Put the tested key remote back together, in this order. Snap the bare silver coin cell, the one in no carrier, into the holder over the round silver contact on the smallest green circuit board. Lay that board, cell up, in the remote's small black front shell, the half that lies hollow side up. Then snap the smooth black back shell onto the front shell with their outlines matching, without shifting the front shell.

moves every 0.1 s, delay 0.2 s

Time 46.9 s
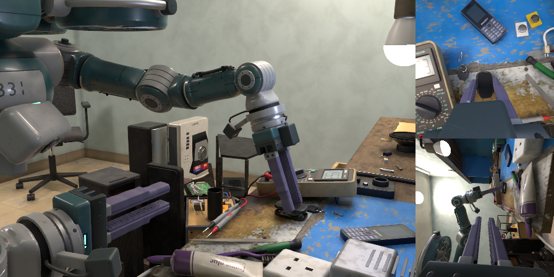C512 R485543365560500580496600503014e397531331 L538565408529594482449500414033e474516448

L500503500
L500503499
L500503500
L500504500
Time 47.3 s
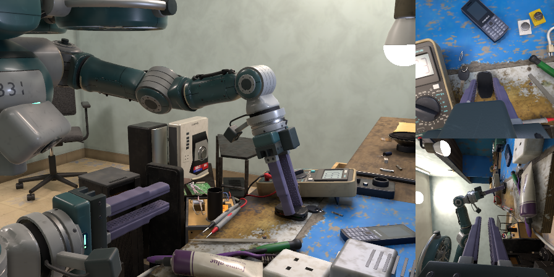C512 R485543365560500580496600503014e397531331 L538567408530594482449500414033e474516448

L500505500
L499506500
L499507500
L498508501
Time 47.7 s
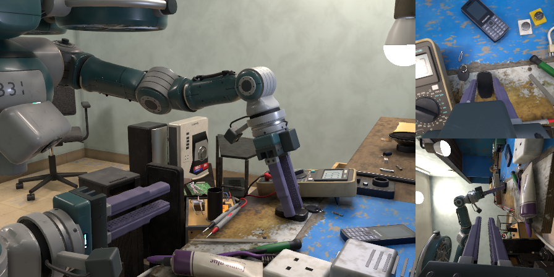C512 R485543365560500580496600503014e397530331 L538567408530594482449500414033e474517448

hold
hold
hold
L499503500
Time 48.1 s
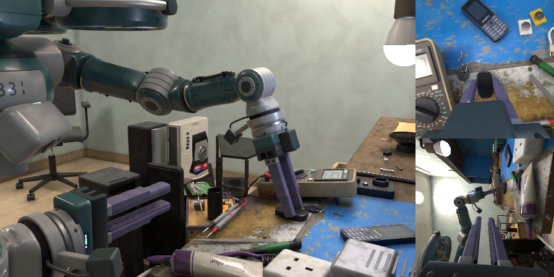C512 R485543365560500580496600503014e397531331 L538567408530594482449500414033e473517448

L499500500501499501500
L499498500
L499497500
hold
hold
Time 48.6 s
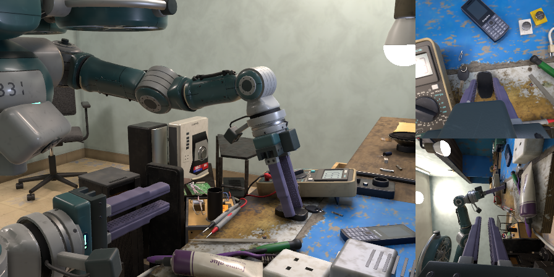C512 R485543365560500580496600503014e397531331 L538567408529594483449500414033e473516447

hold
L500498500
L501496500
L501498500
